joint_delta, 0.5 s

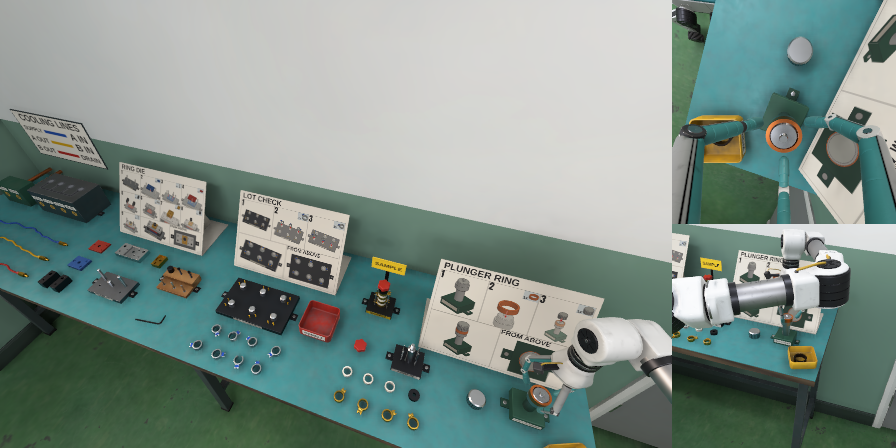R joints -38 100 43 91 -83 88 -149, 477 -503 117, 0 0 -100, 92 -40 0, 63, tips 0 -38 199, 33 19 199, -33 19 199. Torso joints 283. Base. Camera 139 -7 1013, 72 5 -69, 6 -100 -1

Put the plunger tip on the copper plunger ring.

R501545532554534517549501t500500500i500500500m500500500 B500500500
